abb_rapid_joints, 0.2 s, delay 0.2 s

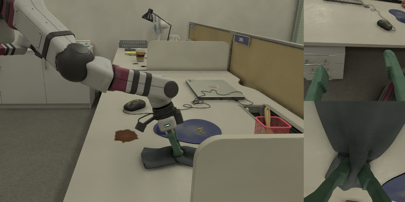R joints -2 59 63 -128 57 -148, 345 -578 32, 21 -27 -94, 79 61 0, 7. L joints 13 44 65 -76 69 -60, 495 307 173, 49 -71 -50, -63 -69 36, 100. Torso joints 779. Camera -264 -992 435, 72 62 -32, 65 -76 2
T_ROB_R: MoveAbsJ [-2.4,58.7,62.7,-128.2,56.7,-148.1], vmax, fine, tool0;
T_ROB_R: g_MoveTo 7.2;
T_ROB_L: MoveAbsJ [12.9,44.3,64.7,-76.3,68.8,-59.7], vmax, fine, tool0;
T_ROB_L: g_MoveTo 100.0;
Set_torso [778.9];

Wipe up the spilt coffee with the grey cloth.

T_ROB_R: MoveAbsJ [-11.5,61.7,87.3,-128.3,63.3,-139.5], vmax, fine, tool0;
T_ROB_R: g_MoveTo 4.0;
T_ROB_L: MoveAbsJ [13.1,44.2,64.6,-76.5,68.9,-59.7], vmax, fine, tool0;
